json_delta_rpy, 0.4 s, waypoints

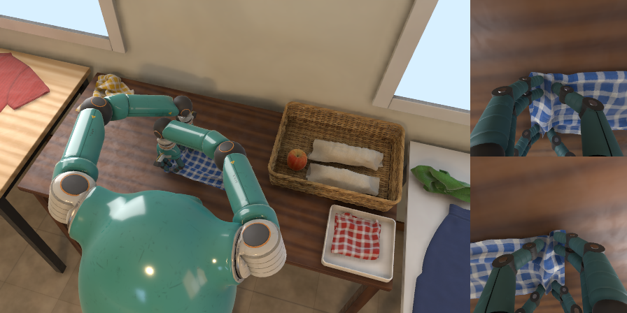R 433 176 778, 0 0 -100, 15 99 0, 14, tips 0 -16 146, 12 16 147, -12 15 147. L 542 152 778, 0 0 -100, -17 -99 0, 13, tips 0 14 146, 12 -16 146, -12 -15 146. Base. Camera -331 -268 2050, 56 15 -81, 27 -96 2

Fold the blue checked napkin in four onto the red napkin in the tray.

{"right": {"position": {"x": -0.6, "y": -4.4, "z": -2.1}, "rotation": {"roll": -0.2, "pitch": 0.1, "yaw": 0.0}, "grip": 0.00, "thumb": {"thumb_x": 0.0, "thumb_y": 7.8, "thumb_z": -0.2}, "index": {"index_x": 0.0, "index_y": -7.9, "index_z": -0.2}, "middle": {"middle_x": 0.0, "middle_y": -7.6, "middle_z": -0.2}}, "left": {"position": {"x": -0.1, "y": -3.4, "z": -1.9}, "rotation": {"roll": 0.1, "pitch": 0.1, "yaw": -0.1}, "grip": 0.00, "thumb": {"thumb_x": 0.0, "thumb_y": -7.5, "thumb_z": 0.1}, "index": {"index_x": 0.0, "index_y": 6.2, "index_z": 0.2}, "middle": {"middle_x": 0.0, "middle_y": 6.2, "middle_z": 0.0}}}
